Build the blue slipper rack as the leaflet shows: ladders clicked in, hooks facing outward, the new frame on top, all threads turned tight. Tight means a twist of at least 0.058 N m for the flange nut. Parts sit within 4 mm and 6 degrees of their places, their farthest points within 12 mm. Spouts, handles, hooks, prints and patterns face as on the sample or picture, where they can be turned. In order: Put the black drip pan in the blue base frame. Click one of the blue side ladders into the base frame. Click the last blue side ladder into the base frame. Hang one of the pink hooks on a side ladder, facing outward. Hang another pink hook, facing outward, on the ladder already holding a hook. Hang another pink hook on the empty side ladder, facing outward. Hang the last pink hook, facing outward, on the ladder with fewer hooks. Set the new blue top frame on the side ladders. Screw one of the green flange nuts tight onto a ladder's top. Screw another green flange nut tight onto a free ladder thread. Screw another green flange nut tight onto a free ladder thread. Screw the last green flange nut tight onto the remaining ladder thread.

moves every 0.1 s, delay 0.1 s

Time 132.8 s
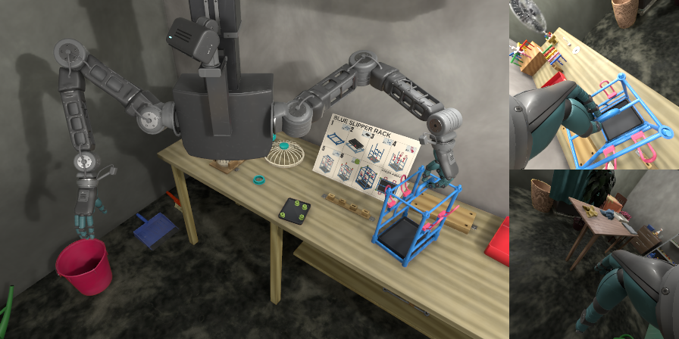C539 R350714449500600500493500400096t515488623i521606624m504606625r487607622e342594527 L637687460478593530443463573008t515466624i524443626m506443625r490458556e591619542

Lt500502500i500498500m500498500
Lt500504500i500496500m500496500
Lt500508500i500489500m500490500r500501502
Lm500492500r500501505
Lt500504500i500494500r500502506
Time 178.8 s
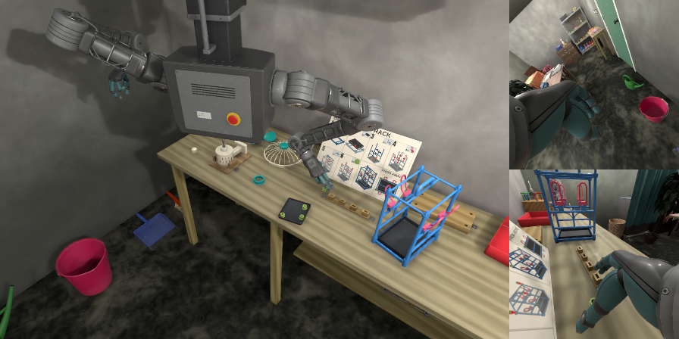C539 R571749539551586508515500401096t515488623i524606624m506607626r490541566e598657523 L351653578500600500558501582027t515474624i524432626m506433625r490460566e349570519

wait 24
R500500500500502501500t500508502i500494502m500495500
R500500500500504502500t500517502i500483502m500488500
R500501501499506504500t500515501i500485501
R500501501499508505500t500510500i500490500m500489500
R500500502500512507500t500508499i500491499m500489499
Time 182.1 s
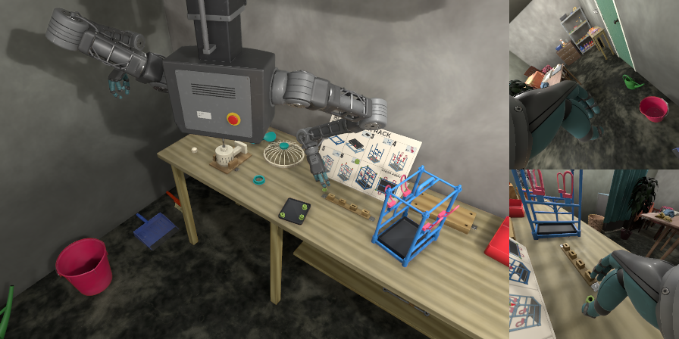C539 R571750540537593495487500401048t515516625i524578626m506580625r490541566e602653517 L351653578500600500558500582027t515474624i524432626m506433625r490460566e349570519

R501500501503516509500t500509500i500494500m500488500
R501501501503516509500t500503500i500495500m500495500
R501501501503516509500t500504500m500496500
R501501500504516508500t500502499i500497499
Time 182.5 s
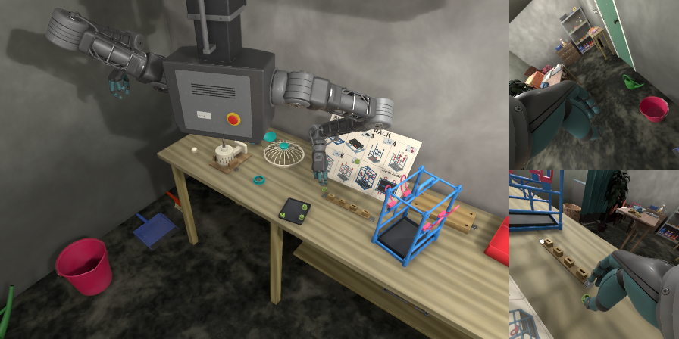C539 R570750540521597491463500407029t515524625i524568626m506568625r490541566e604649511 L351653578500600500558500582027t515474624i524432626m506433625r490460566e349570519

R501501500505516508500t501507498i499496499m500496499r500500499
R501501500505515508500t500502500i500499500m500499500r500500501
R501501499505515508500t500505499i500498500m500498499r500500499
R501502499506514507500t500498501i500502500m500501500r500500501
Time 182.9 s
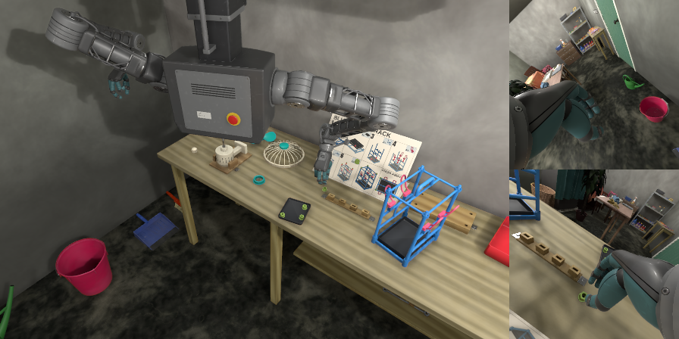C539 R570751540508600494442500418021t515529624i523565625m506566625r490541566e606645505 L351653578500600500558500582027t515474624i524432626m506433625r490460566e349570519

R501502499505511505500i500502500
R501503500503507503500t500497501
R500503500502504502500
R499503499
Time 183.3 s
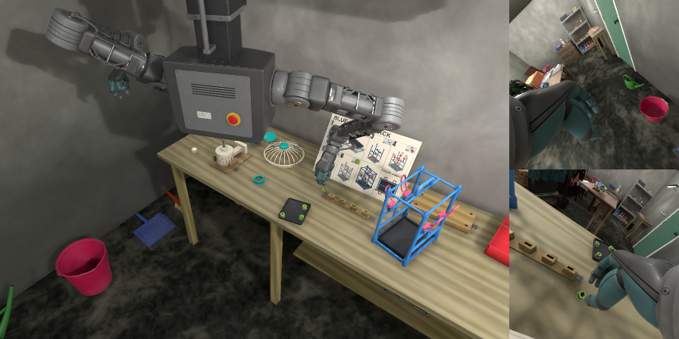C539 R571752541500600500431500428024t515527624i524566625m506566625r490541566e606644501 L351653578500600500558500582027t515474624i524432626m506433625r490460566e349570519

hold
R500501501
R500501501
hold
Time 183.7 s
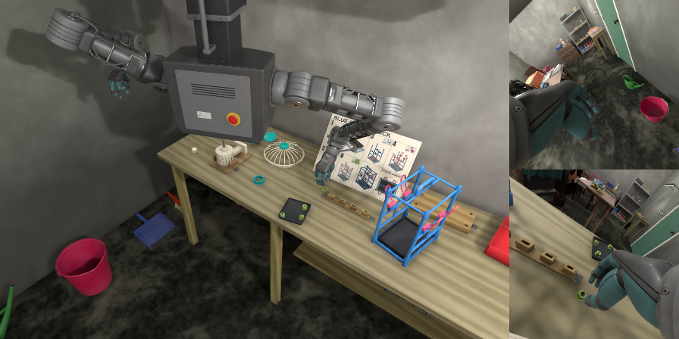C539 R570753541500600500430500428024t515527624i524566625m506566625r490541566e606644501 L351653578500600500558501582027t515474624i524432626m506433625r490460566e349570519

hold
hold
R501503499
R502507499
R503512498
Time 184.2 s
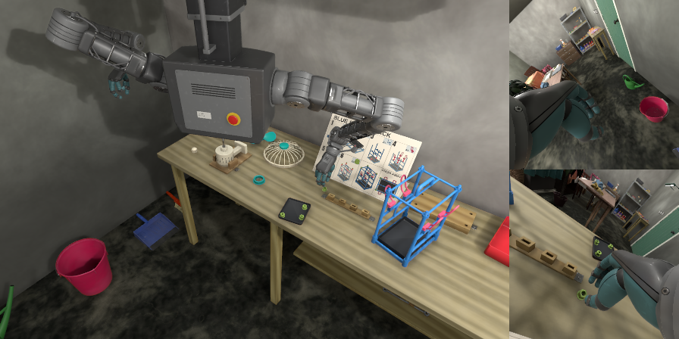C539 R571754540500600500430500428024t515527624i524566625m506566625r490541566e606645502 L351653578500600500558501582027t515474624i524432626m506433625r490460566e349570519

R503515498
R502515499
R500513500
R500509500
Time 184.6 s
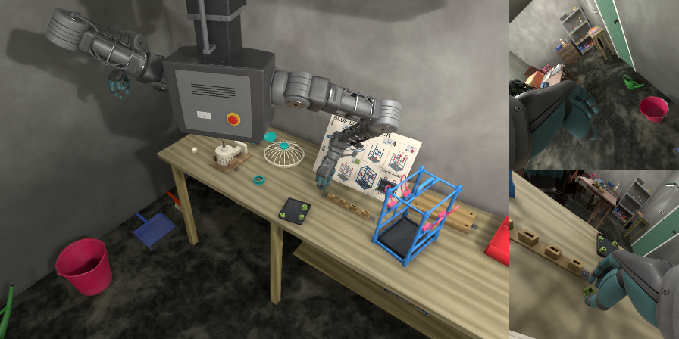C539 R572760540500600500430500428024t515527625i524566625m506566625r490541566e605648503 L351653578500600500558501582027t515474624i524432626m506433625r490460566e349570519

R500505500
R500502500
hold
hold
Rt500506500i500496500m500496500
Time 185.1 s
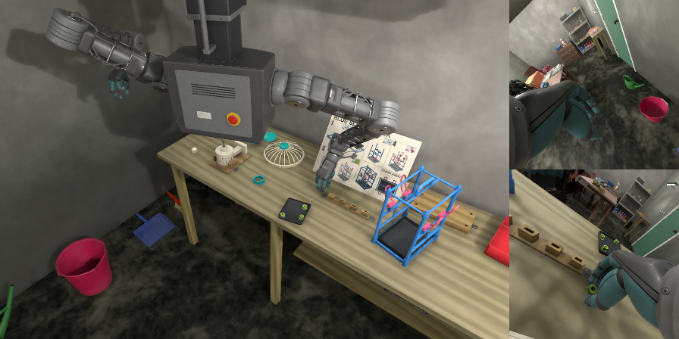C539 R572762540500600500430500428024t515527624i524566625m506566625r490541566e604649504 L351653578500600500558501582027t515474624i524432626m506433625r490460566e349570519

hold
Rt500506500i500496500m500496500
Rt500504500i500496500m500496500
Rt500501499i500498500m500498500
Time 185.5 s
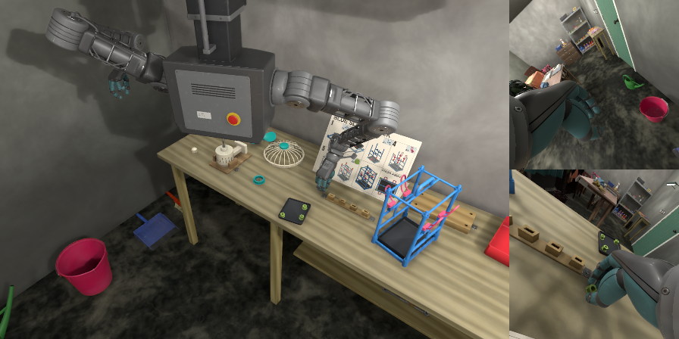C539 R572762540500600500430500428014t515533625i524562625m506562625r490541566e604649504 L351653578500600500558501582027t515474624i524432626m506433625r490460566e349570519

Rt500504498r500500499
Rt501509497i499498499m500498499r500500497
Rt501511497i499496498m500497498
Rr500500497
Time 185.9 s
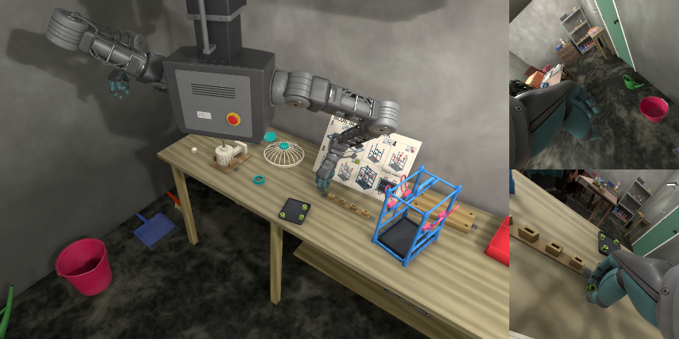C539 R572762540500600500430500428011t516535624i523562625m506561625r490541564e605649504 L351653578500600500558501582027t515474624i524432626m506433625r490460566e349570519

Ri499494498m500496498r500500497
hold
Rr500500497
hold
Rr500501497
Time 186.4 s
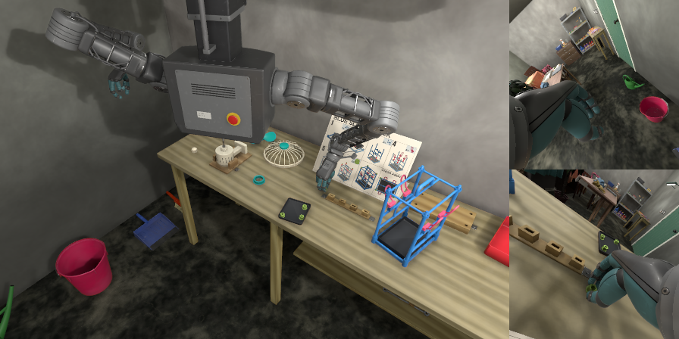C539 R572762540500600500430500428011t515535624i523562625m506561624r490541560e605649504 L351653578500600500558501582027t515474624i524432626m506433625r490460566e349570519

R500495500
R501488499500501500500
R504479498500504500500r500501498
R509472495500507500500
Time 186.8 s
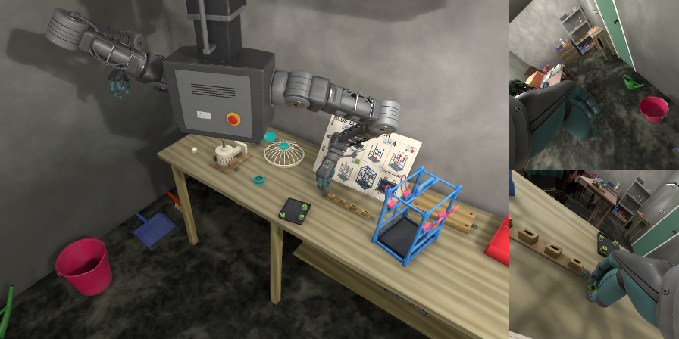C539 R572758540500600500429500429011t515535624i523562625m506561624r490542557e606645501 L351653578500600500558501582027t515474624i524432626m506433625r490460566e349570519

R517467488500511500500
R524466482500514500500
R528467479500516500500
R528469479500517501500
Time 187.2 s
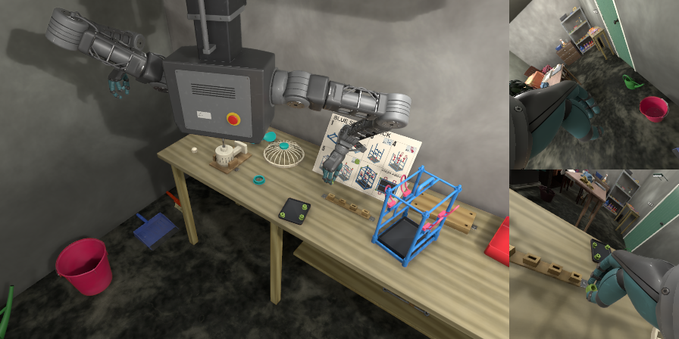C539 R580744534500600500418501443011t515535624i523562625m506561624r490542556e608631489 L351654578500600500558500582027t515474624i524432626m506433625r490460566e349570519

R528471479500518501500
R528473480499518500500
R527473480499519500500
R526473481500519500500e490475476
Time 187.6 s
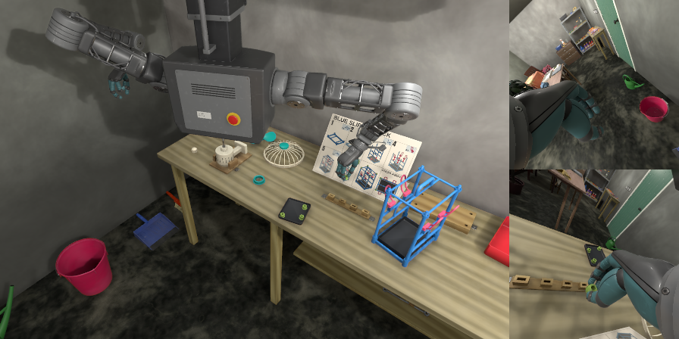C539 R593731526500600500406500467011t515535624i523562625m506561624r490542556e606617478 L351653578500600500558500582027t515474624i524432626m506433625r490460566e349570519

R525474481500518500500e488478476
R524475482500518500500
R524474482500519500500
R525474483500519500500
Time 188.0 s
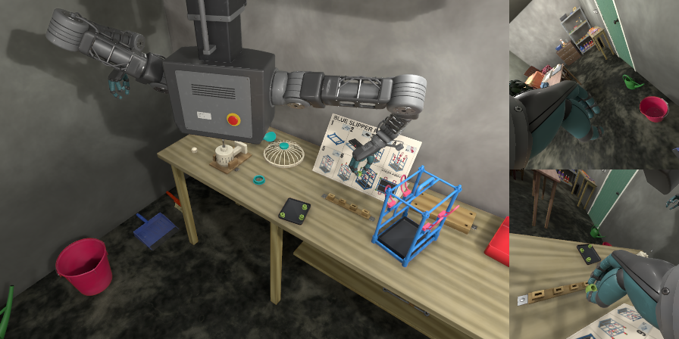C539 R604720518500600500400500495011t515535624i523562625m506561624r490542556e601607468 L351653578500600500558500582027t515474624i524432626m506433625r490460566e349571519

R524474483500519500500
R524474482500518500500
R525474482500518500500
R526474482500519500500e487491485
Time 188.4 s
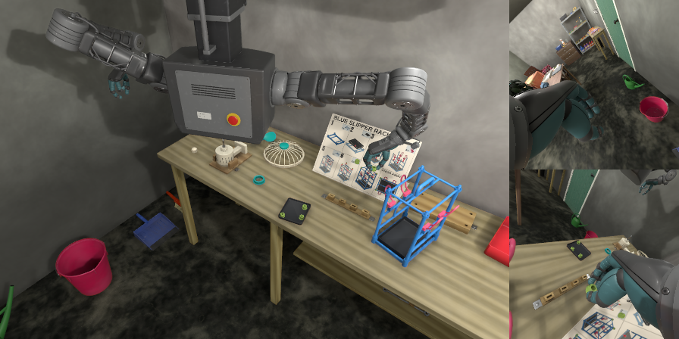C539 R615708511500600500403500523011t515535624i523562625m506561624r490542556e595600461 L351653578500600500558500582027t515474624i524432626m506433625r490460566e349571519

R526474481500519500500
R526474481500518500500
R528474480500518500500
R530473479500518500500
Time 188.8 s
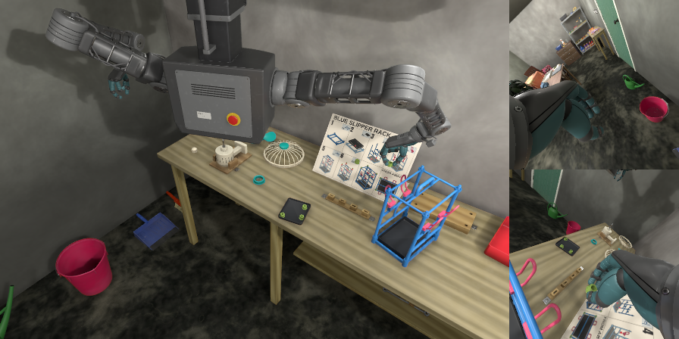C539 R627696504500600500413500549011t515535624i523562625m506561624r490542556e590596455 L351653578500600500558500582027t515474624i524432626m506433625r490460566e349571519

R531473478499517500500
R532475477499516500500t500508498r500501500
R531482478500514500500
R528490480500512500500e503508500
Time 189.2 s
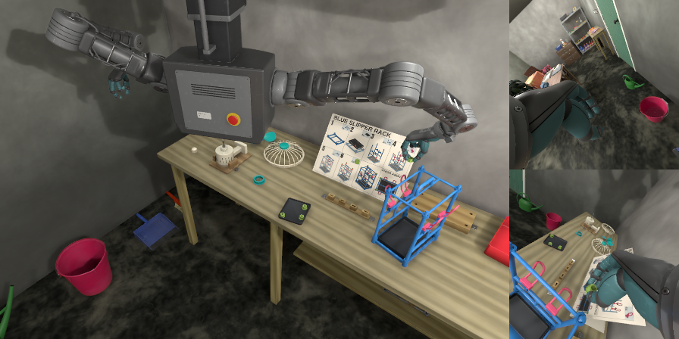C539 R641685494500600500428500569011t515535624i523562625m506561624r490543556e589595455 L351653578500600500558500582027t515474624i524432626m506433625r490460566e349571519

R518501488500508500500
R508509495
R502509499500501499500
hold
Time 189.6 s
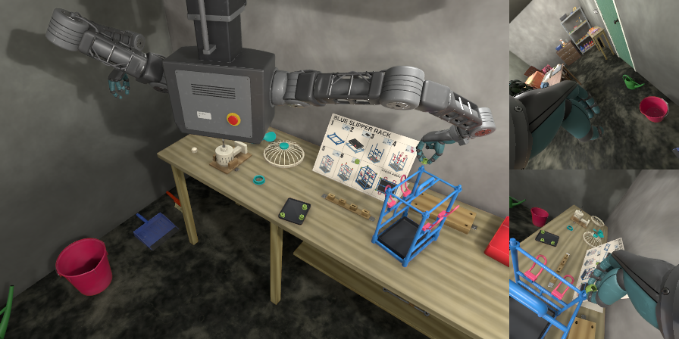C539 R648686490500600500435499576011t515535624i523562625m506560624r490543556e591598455 L351653578500600500558500582027t515474624i524432626m506433625r490460566e349571519

R500501499
R500501500
hold
hold
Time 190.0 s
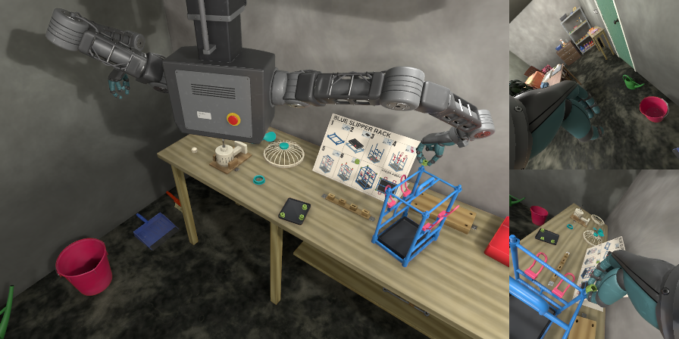C539 R648687490500600500435500576011t515535624i523562625m506560624r490543556e591598455 L351653578500600500558501582027t515474624i524432626m506433625r490460566e349571519

hold
R500502501
R499503502
R499503502
R500503501
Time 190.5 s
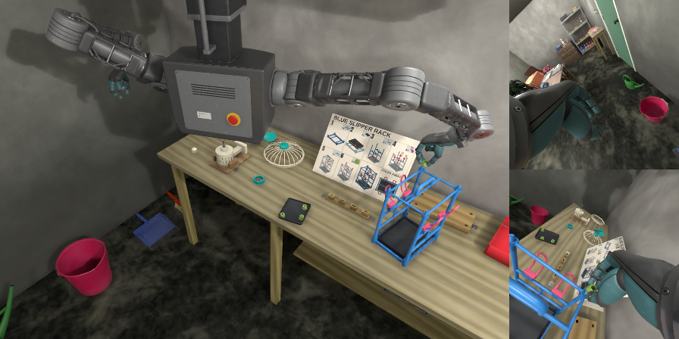C539 R647688491500600500435500576011t515535624i523562625m506560624r490543556e591598455 L351653578500600500558501582027t515474624i524432626m506433625r490460566e349571519

R500503500500501500500
R500503500500503500500
R500503500500505500500
R500503500500508500500
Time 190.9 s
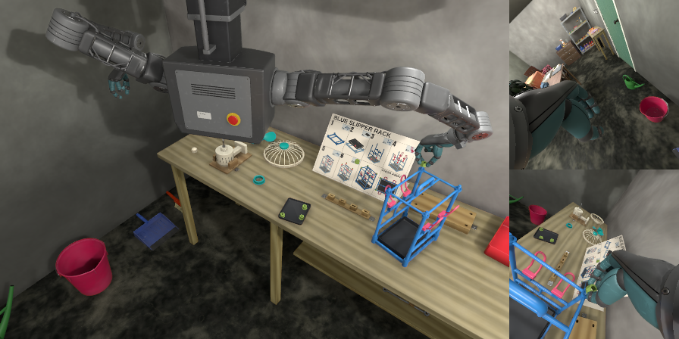C539 R647689491500600500438500578011t515535624i523562625m506560624r490543556e591599455 L351653578500600500558501582027t515474624i524432626m506433625r490460566e349571519

R500503500500512500500
R500502500500515500500
R500502499500516500500
R499502499500515500500
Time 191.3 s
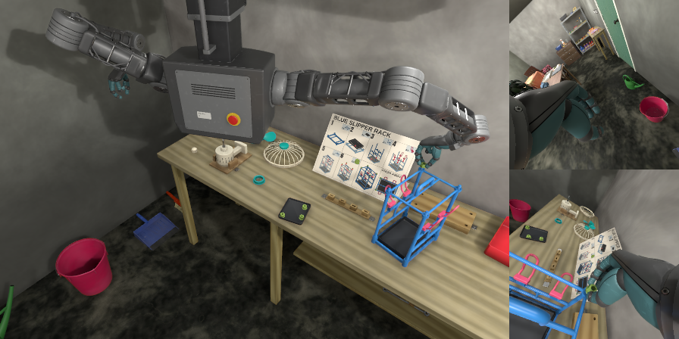C539 R647690491500600500453500588011t515535624i523562625m506560624r490543556e588597453 L351653578500600500558501582027t515474624i524432626m506433625r490460566e349571519

R499502500500509500500
R500500500500503500500
hold
R500500500
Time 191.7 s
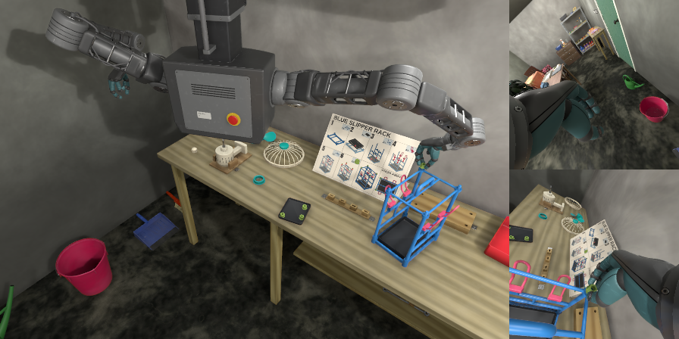C539 R647690491500600500464500593011t515535624i523562625m506560624r490543556e587596452 L351653578500600500558501582027t515474624i524432626m506433625r490460566e349571519

hold
R500502500500501500500
R500503500500503500500
R500503500500507500500
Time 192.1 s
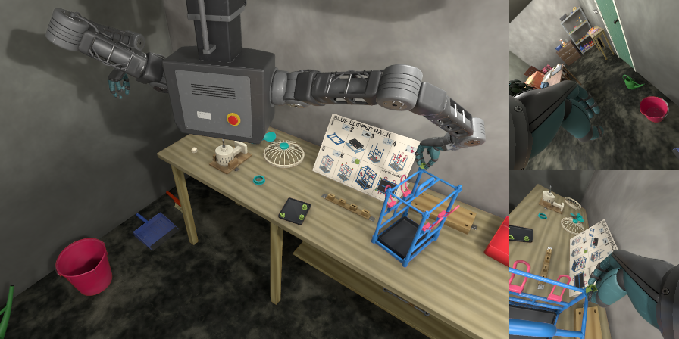C539 R647691491500600500465500594011t515535624i523562625m506560624r490543556e587596452 L351653578500600500558501582027t515474624i524432626m506433625r490460566e349571519

R500502499500514500500
R499501499500530499500t502509497m500497499e482488488
R499501500500545499500
R498501500500552500500
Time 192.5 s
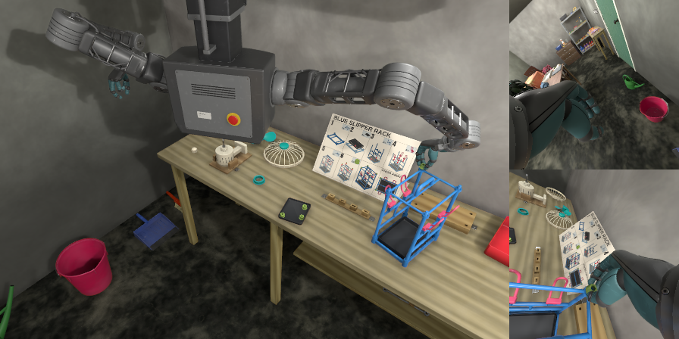C539 R647692491500600500498500600011t515535624i523562625m506560624r490543556e581590448 L351654579500600500558500582027t515474624i524432626m506433625r490460566e349571519

R499501500500553500500
R499501500500553499500
R499500500500553499500
R500500500500553500500
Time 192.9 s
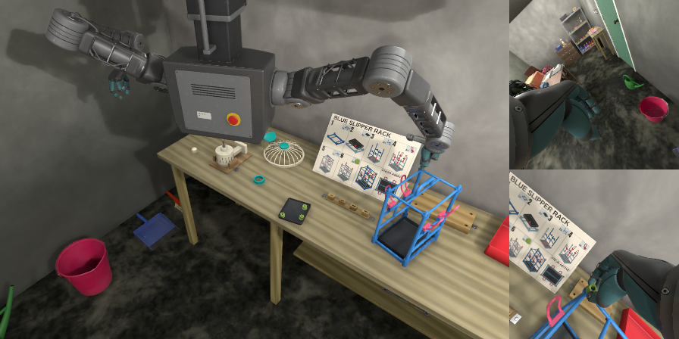C539 R647692491500600500570500571011t515535624i523562625m506560624r490543556e574578450 L351653578500600500558501582027t515474624i524432626m506433625r490460566e349571519

R501500501500553500500
R501499501500553499500e518479539
R501499500499553499500
R501499500499553499500
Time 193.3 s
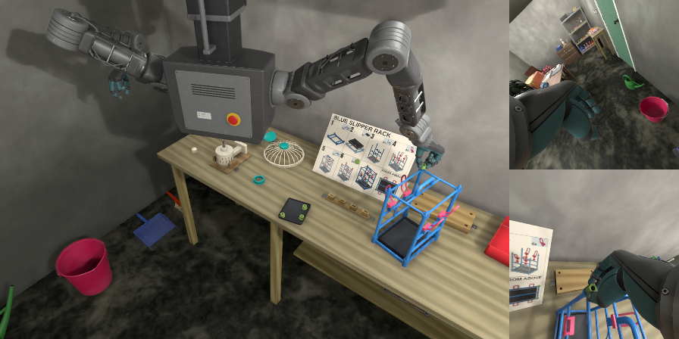C539 R647692491500600501600500499011t515535624i523562625m506560624r490543556e580569466 L351653578500600500558501582027t515474624i524432626m506433625r490460566e349571519

R501500500499553500500
R501500500500553500500
R501499500500554500500
R500499500500554500500
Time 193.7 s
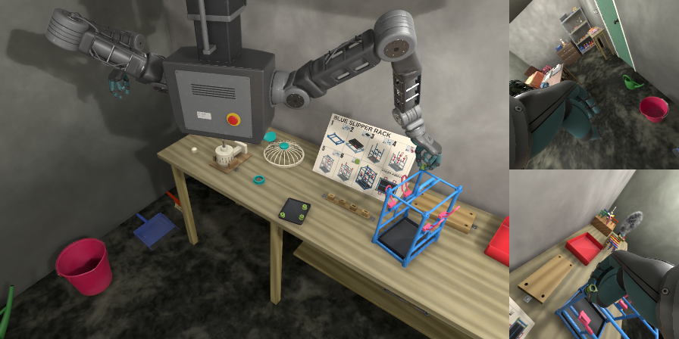C539 R647692491501600501569500428011t515535624i523562625m506560624r490543556e589572476 L351653579500600500558501582027t515474624i524432626m506433625r490460566e349571519

R500500500499553500500
R500500499499553500500
R500500499500553500500
R500500499500552500500
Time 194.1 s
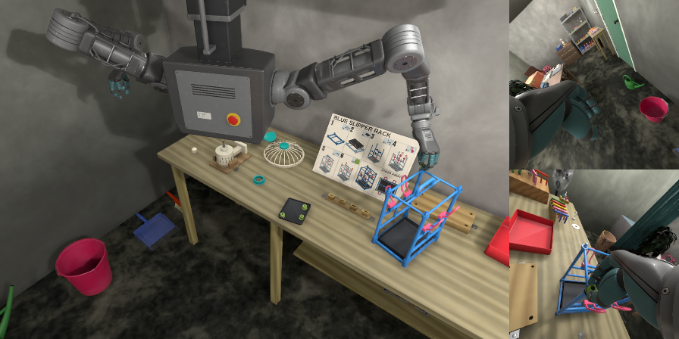C539 R647692492501600500495500400011t515535624i523562625m506560624r490543556e597583477 L351653579500600500558501582027t515474624i524432626m506433625r490460566e349571519

R500500500500550501500
R500500500500540501500
R501499499500528500500
R500499498500523500500e504500510
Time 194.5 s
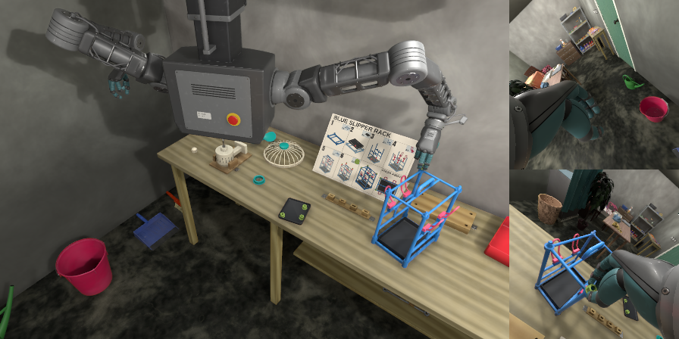C539 R647692492500600500434500425011t515535624i523562625m506560624r490543556e601592478 L351653578500600500558500582027t515474624i524432626m506433625r490460566e349571519

R500499499500519500500e505492521
R501499500500511499500t503508498i499494498
hold
R500499500500500500500
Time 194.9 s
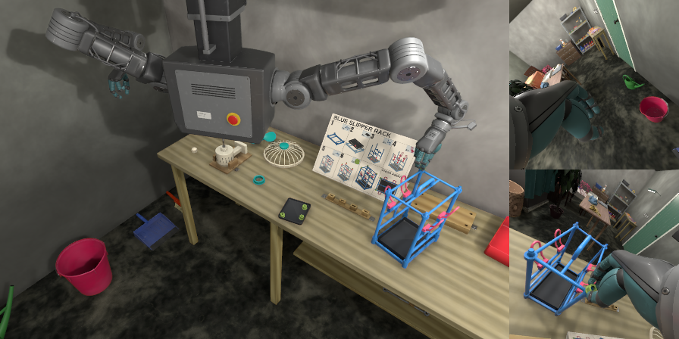C539 R647692491500600500419500441011t515535624i523562625m506560624r490543556e602590483 L351653579500600500558500582027t515474624i524432626m506433625r490460566e349570519

hold
hold
R501499500500497500500t501506498i500496499m500498499
R501499500500492500500t500501500i500499500m500499500
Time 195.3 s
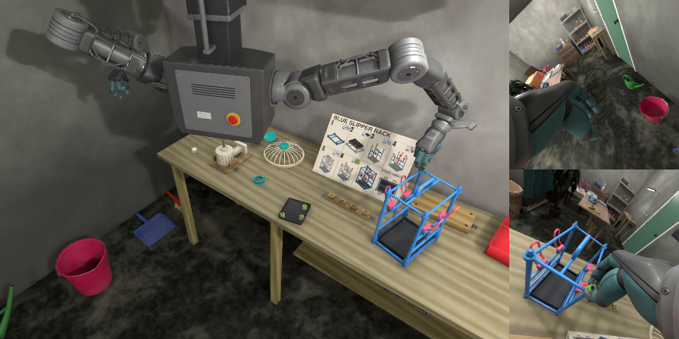C539 R647692491500600500419500441011t516535624i523562625m506560624r490543556e602590483 L351653578500600500558501582027t515474624i524432626m506433625r490460566e349570519

R500499500500480500500t500498500i500502500m500502500
R500499500500468500500t500496500i500503500m500504500
R500499500500457500500t500492500i500507500m500507500r500499501e491478507
R500499500500450500500i500507500m500508500r500498505
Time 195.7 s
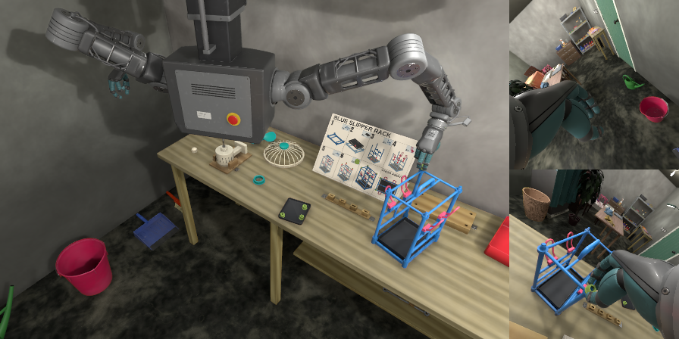C539 R648692491500600500446500416017t516532624i524565625m506563624r490543556e599584484 L351653578500600500558501582027t515474624i524432626m506433625r490460566e349571519

R500499500500447500500t499495500i500503500m500505501r500499505
R500499500500447500500r500499505
R500499500500447501500r500499505
R500499500500447500500t500499500r500499504
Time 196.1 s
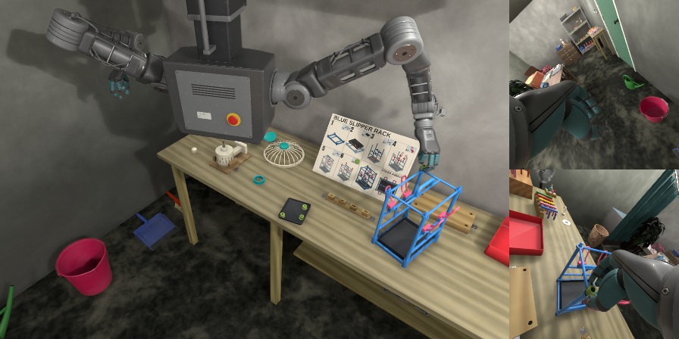C539 R647691491500600500523500403028t515526624i524569625m506569625r490541562e592572485 L351653578500600500558501582027t515474624i524432626m506433625r490460566e349571519

R500500500500448500500r500499503
R500500500500449500500
R500500500501450500500
R500500500501450500500
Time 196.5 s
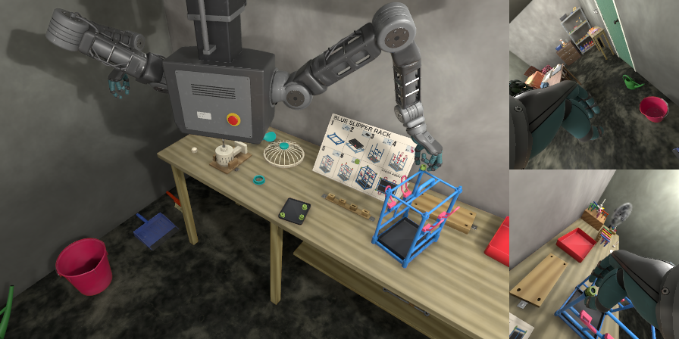C539 R647691491500600500585500447029t515525624i524569625m506569625r490540566e585565481 L351653579500600500558500582027t515474624i524432626m506433625r490460566e349571519

R500500501500449500500
R501500501500448500500
R501500500501447500500
R500501499501447500500
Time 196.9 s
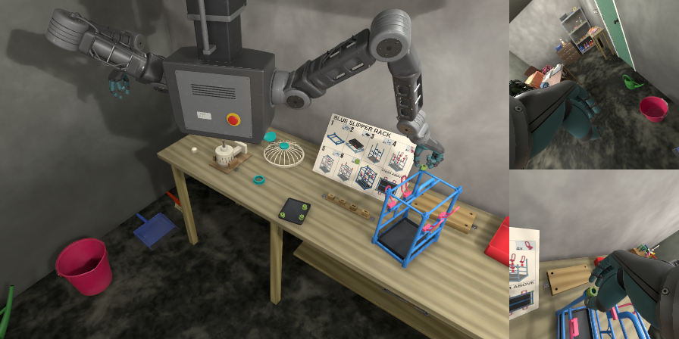C539 R647691492500600500598500521029t515525624i524569625m506569625r490540566e577571459 L351653578500600500558500582027t515474624i524432626m506433625r490460566e349571519

R500501499500446500500
R501501500500446500500
R501500500500447500500
R501500500500447500500e514537491
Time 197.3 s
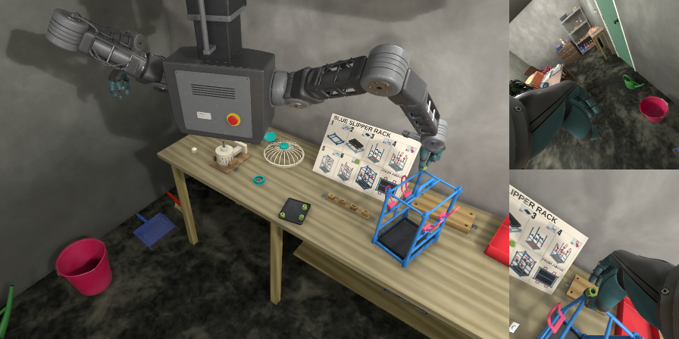C539 R647692491500600500552500585029t515525624i524569625m506569625r490540566e575588444 L351653578500600500558500582027t515474624i524432626m506433625r490460566e349571519

R500500501500446501500
R500500501500446501500
R500499501500446501500
R500499501500446501500e532521524
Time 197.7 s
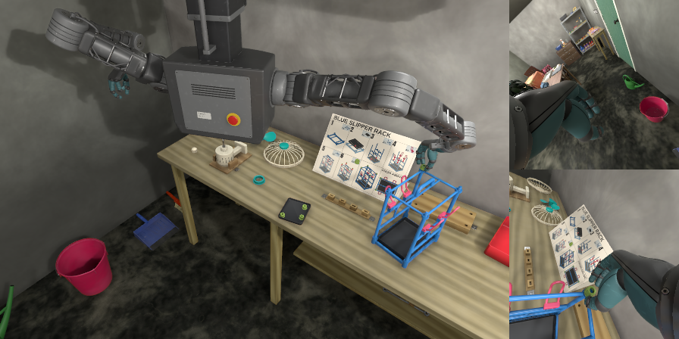C539 R648692491501600500474500597029t515525624i524569625m506569625r490540566e586600448 L351653578500600500558501582027t515474624i524432626m506433625r490460566e349571519

R500499502499447501500
R500500502499447501500
R500500501499446501500
R500500501500446501500e517511521
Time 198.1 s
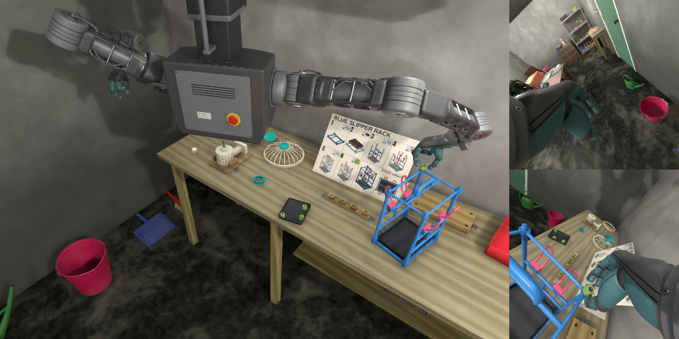C539 R648691491501600500412500548029t515525624i524569625m506569625r490540566e597606460 L351653578500600500558501582027t515474624i524432626m506433625r490460566e349571519

R500500501500454501500
R500500502499465500500
R499500501499479500500
hold
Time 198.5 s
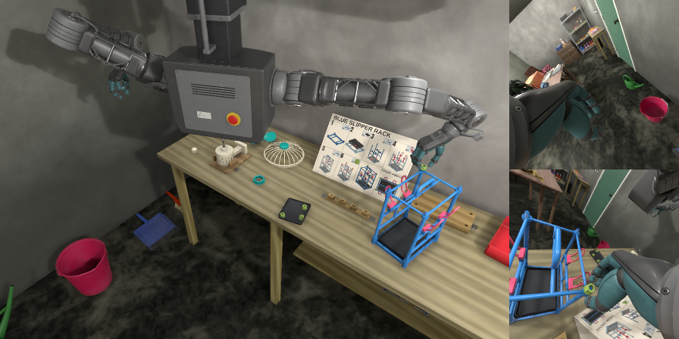C539 R648691491500600500401500488029t515525624i524569625m506569625r490540566e599608465 L351653578500600500558501582027t515474624i524432626m506433625r490460566e349570519

R500501500500498500500
hold
hold
R500500500500487500500
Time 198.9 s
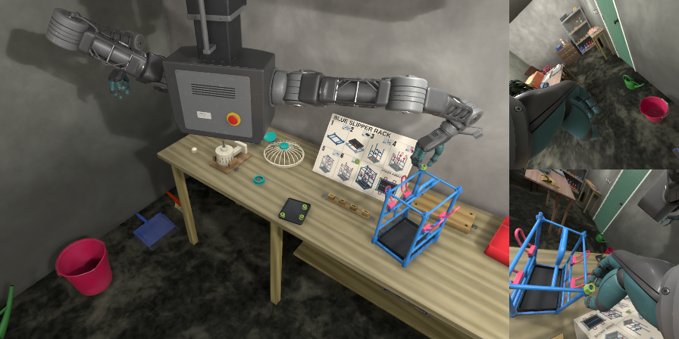C539 R648691491500600500401500484029t515525624i524569625m506569625r490540566e600608465 L351653578500600500558501582027t515474624i524432626m506433625r490460566e349570519

R500500500500472500500
R499500501500462500500
R499500500500456500500e498497497
R500499500499453500500
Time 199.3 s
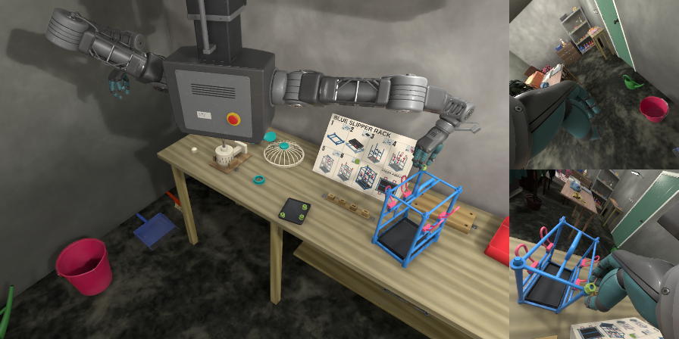C539 R647691491500600501417500444029t515525624i524569625m506569625r490540566e599607465 L351653579500600500558501582027t515474624i524432626m506433625r490460566e349571519

R500499501500452500500
R500500501500453500500
R500500500500453500500e488485488
R500500500500453500500
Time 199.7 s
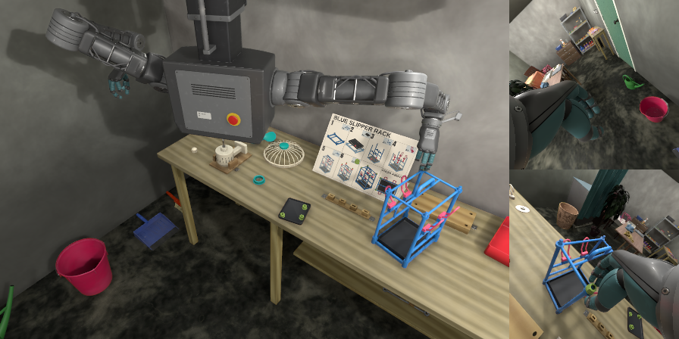C539 R648691491500600500475500403029t515525624i524569625m506569625r490540566e596601461 L351653578500600500558501582027t515474624i524432626m506433625r490460566e349571519

R500500500500453500500
R499500500500453500500e480480484
R499500500500452500500
R499500500500452500500
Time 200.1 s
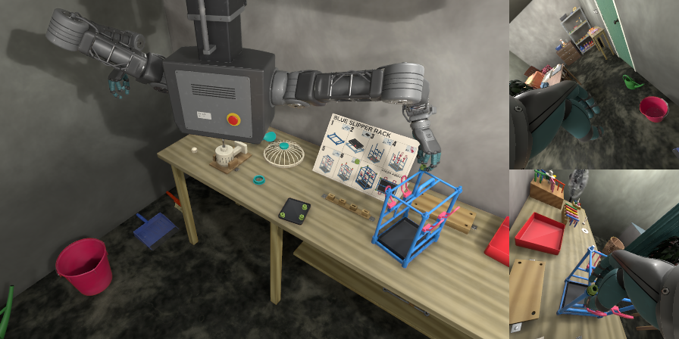C539 R647691491500600500545500411029t515525624i524569625m506569625r490540566e587592454 L351653579500600500558500582027t515474624i524432626m506433625r490460566e349571519

R500500500500453500500e474480485
R500500500500453500500
R499500499501454500500e474485487
R499500499501461500500
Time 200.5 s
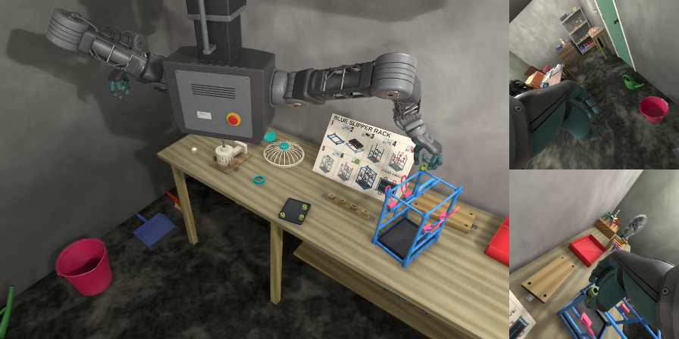C539 R647692492500600499593500462029t515525624i524569625m506569625r490540566e577584448 L351653578500600500558501582027t515474624i524432626m506433625r490460566e349571519

R500499499501471500500
R501499499500484500500
hold
hold
